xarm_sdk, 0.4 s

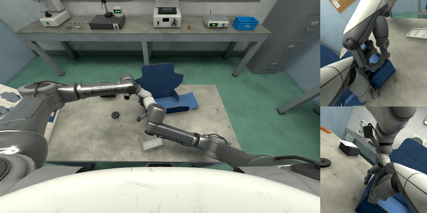R 513 91 80, 22 15 -96, 92 28 26, 0, tips 19 45 120, 20 54 122, 7 49 67, -11 46 60. L 561 103 38, 0 12 -99, 1 99 12, 30, tips 15 -28 134, 26 -74 136, 7 -74 135, -11 -44 78. Base. Head 0 56. Camera 121 0 676, 56 0 -83, 0 -100 0
right.set_servo_cartesian([512.5, 90.8, 80.2, 164.9, -4.3, 108.0])
right.set_gripper_position(0)
right.move_thumb(18.9, 45.1, 120.1)
right.move_index(20.3, 54.1, 121.8)
right.move_middle(7.1, 48.7, 67.0)
right.move_ring(-11.5, 46.5, 59.7)
left.set_servo_cartesian([560.8, 102.6, 38.0, 173.1, -0.3, 179.2])
left.set_gripper_position(246)
left.move_thumb(14.7, -27.5, 134.5)
left.move_index(25.6, -73.7, 135.5)
left.move_middle(6.8, -73.7, 135.1)
left.move_ring(-10.7, -43.7, 78.1)
base.move(0.0, 0.0, 0.0)
head.move(0.0, 56.0)

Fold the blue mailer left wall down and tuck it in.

right.set_servo_cartesian([514.2, 68.9, 103.1, 166.6, -2.8, 111.1])
right.move_thumb(21.9, 73.8, 105.4)
right.move_index(26.1, 27.8, 102.2)
right.move_middle(7.1, 49.0, 67.5)
left.set_servo_cartesian([562.6, 105.7, 86.6, 173.1, 0.0, 179.1])
left.set_gripper_position(244)
left.move_thumb(15.1, -28.2, 134.5)
left.move_index(25.6, -74.1, 135.6)
left.move_middle(6.7, -72.9, 135.2)
left.move_ring(-10.7, -42.6, 73.0)
